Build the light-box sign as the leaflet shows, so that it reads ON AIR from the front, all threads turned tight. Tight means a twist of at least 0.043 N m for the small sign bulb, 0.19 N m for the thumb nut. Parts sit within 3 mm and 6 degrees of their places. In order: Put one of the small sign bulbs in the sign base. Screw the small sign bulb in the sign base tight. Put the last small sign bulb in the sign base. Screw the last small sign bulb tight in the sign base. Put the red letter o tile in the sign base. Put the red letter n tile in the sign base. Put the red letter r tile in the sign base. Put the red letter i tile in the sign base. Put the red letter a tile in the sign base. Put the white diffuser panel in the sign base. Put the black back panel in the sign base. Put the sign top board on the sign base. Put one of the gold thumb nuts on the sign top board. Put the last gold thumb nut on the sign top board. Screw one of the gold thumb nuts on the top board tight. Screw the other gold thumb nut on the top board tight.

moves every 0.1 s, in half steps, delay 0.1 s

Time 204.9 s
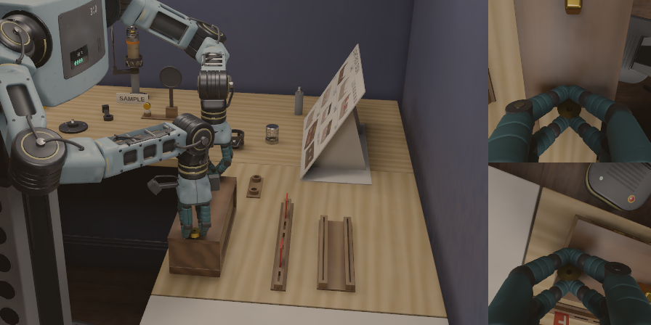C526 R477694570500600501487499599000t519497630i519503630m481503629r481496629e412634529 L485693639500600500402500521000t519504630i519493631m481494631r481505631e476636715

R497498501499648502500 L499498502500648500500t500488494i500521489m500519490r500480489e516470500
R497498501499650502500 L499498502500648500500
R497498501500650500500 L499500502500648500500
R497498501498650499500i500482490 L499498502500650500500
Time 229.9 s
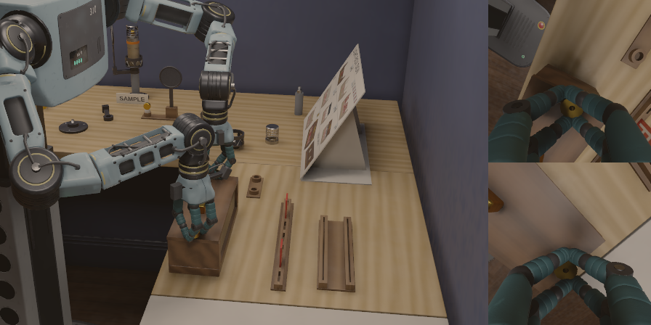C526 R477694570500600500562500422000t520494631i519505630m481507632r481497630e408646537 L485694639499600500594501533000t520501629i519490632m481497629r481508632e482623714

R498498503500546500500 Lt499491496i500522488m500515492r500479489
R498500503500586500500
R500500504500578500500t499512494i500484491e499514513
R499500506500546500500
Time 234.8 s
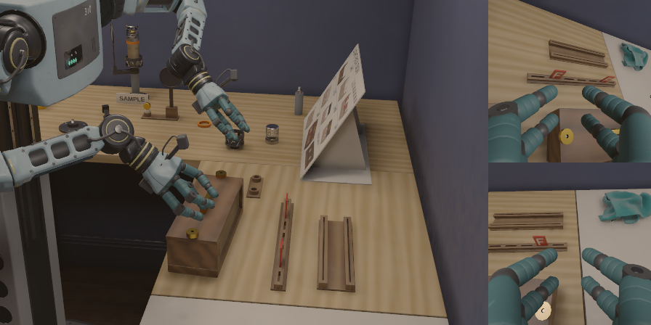C526 R480671559578562490487500401026t518479631i519521631m481521631r481479631e370641530 L496671648560562450476455414026t519521631i519479631m481479632r481522631e460612748

B442500501
B440500501
B441500500
R504502497 L504502497 B446500500
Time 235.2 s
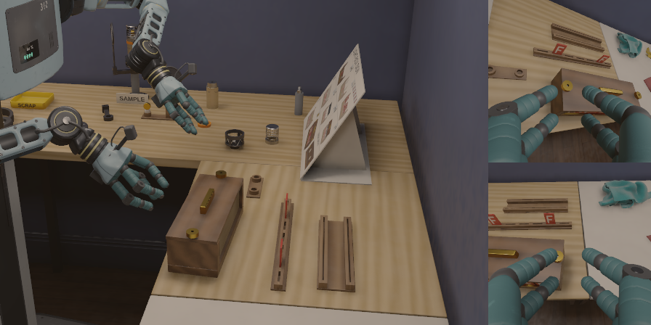C526 R454670567578561490487500401026t518479631i519521631m481521631r481479631e347641537 L470670656561562450475455414026t519521631i519479631m481479632r481522631e437612755

B454500500
B465500500
B478500500
B491500500
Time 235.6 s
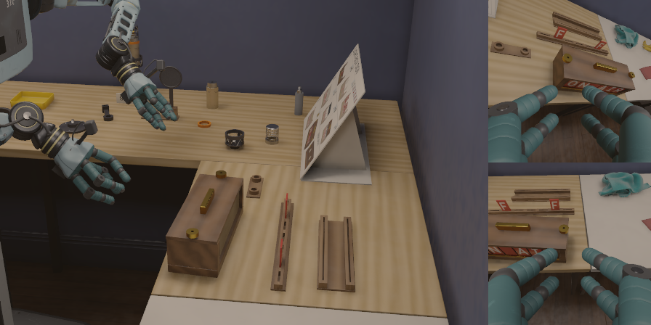C526 R436669572579561490487500401026t518479631i519521631m481521631r481479631e327641543 L452670661561562450475455414026t519521631i519479631m481479632r481522631e418612761

hold
hold
hold
hold
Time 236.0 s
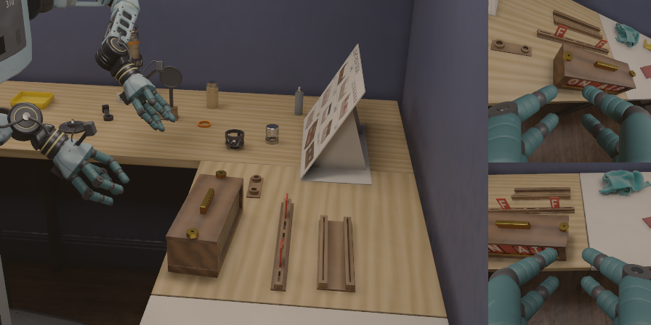C526 R437670572578562490487500401026t518479631i519521631m481521631r481479631e325641543 L453671661560562450476455414026t519521631i519479631m481479632r481522631e416612761

hold
hold
hold
hold
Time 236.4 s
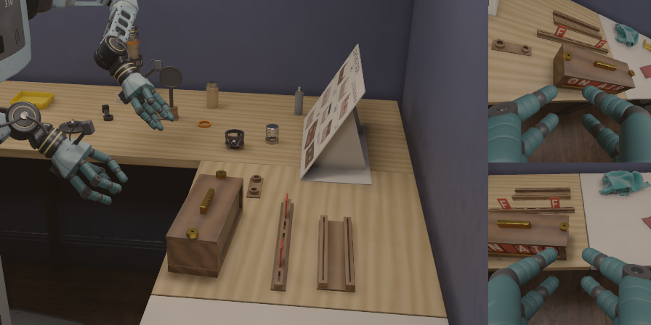C526 R436670572578561490487500401026t518479631i519521631m481521631r481479631e325641543 L452670661561562450475455414026t519521631i519479631m481479632r481522631e416612761

hold
hold
hold
hold
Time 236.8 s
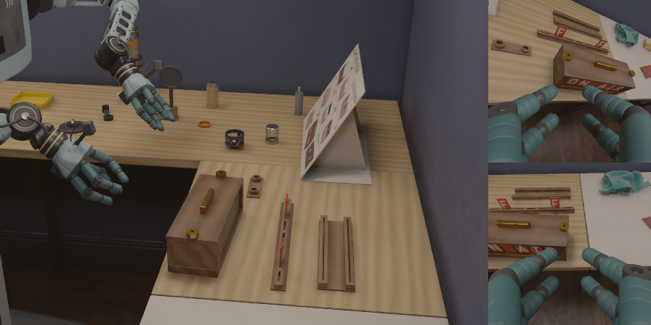C526 R436670572578561490487500401026t518479631i519521631m481521631r481479631e325641543 L452670661561562450475455414026t519521631i519479631m481479632r481522631e416612761

hold
hold
hold
hold
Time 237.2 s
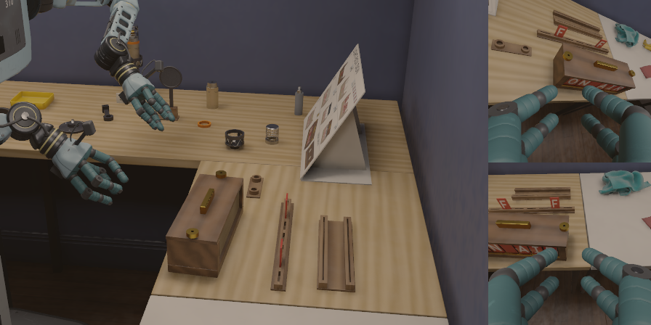C526 R436670572578561490487500401026t518479631i519521631m481521631r481479631e325641543 L452670661561562450476455414026t519521631i519479631m481479632r481522631e416612761

hold
hold
hold
hold
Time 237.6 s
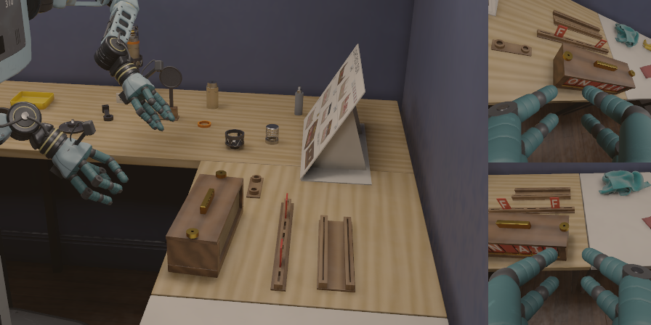C526 R436670572578561490487500401026t518479631i519521631m481521631r481479631e325641543 L452670661561562450475455414026t519521631i519479631m481479632r481522631e416612761

done
